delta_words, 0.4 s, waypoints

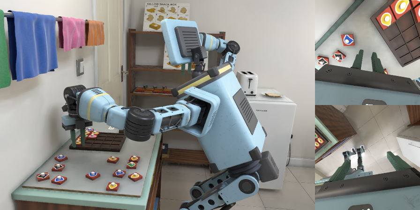R 194 259 1730, 0 100 0, 43 0 90, 110. L -314 460 1032, 0 100 1, 82 0 57, 26. Base. Camera 1392, 1 27 96, 100 -3 0

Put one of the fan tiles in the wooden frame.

R right 0 L left 13 down 1 near 157 ccw 7 B500500500
